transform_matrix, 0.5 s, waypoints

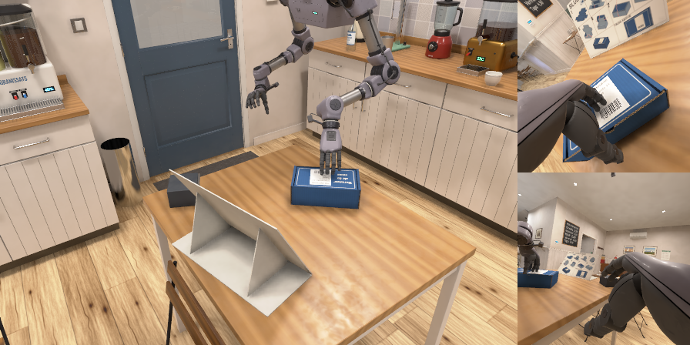R 268 -95 149, 24 74 -62, 74 28 62, 85, tips 15 -3 124, 25 97 125, 5 98 125, -15 98 122, -38 96 106. L 305 440 96, -4 -2 -100, -65 -76 4, 80, tips 15 3 125, 25 -94 126, 5 -90 125, -15 -97 122, -38 -95 107. Base. Camera 1122 1402 810, -41 -75 -51, -87 50 -4
right matrix: -0.633 0.736 0.242 0.268 0.607 0.277 0.745 -0.095 0.481 0.618 -0.622 0.149; gripper: 0.085; thumb: 0.015 -0.003 0.124; index: 0.025 0.097 0.125; middle: 0.005 0.098 0.125; ring: -0.015 0.098 0.122; little: -0.038 0.096 0.106
left matrix: 0.760 -0.648 -0.045 0.305 -0.650 -0.760 -0.020 0.440 -0.021 0.044 -0.999 0.096; gripper: 0.080; thumb: 0.015 0.003 0.125; index: 0.025 -0.094 0.126; middle: 0.005 -0.090 0.125; ring: -0.015 -0.097 0.122; little: -0.038 -0.095 0.107
base: 0.000 0.000 0.000

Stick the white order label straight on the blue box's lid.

right matrix: -0.633 0.736 0.242 0.269 0.607 0.277 0.744 -0.095 0.481 0.618 -0.622 0.149; index: 0.025 0.096 0.125; ring: -0.016 0.098 0.122
left matrix: 0.764 -0.643 -0.052 0.342 -0.645 -0.764 -0.024 0.488 -0.024 0.052 -0.998 0.095; gripper: 0.086; thumb: 0.015 0.004 0.124; index: 0.025 -0.096 0.126; middle: 0.005 -0.099 0.126
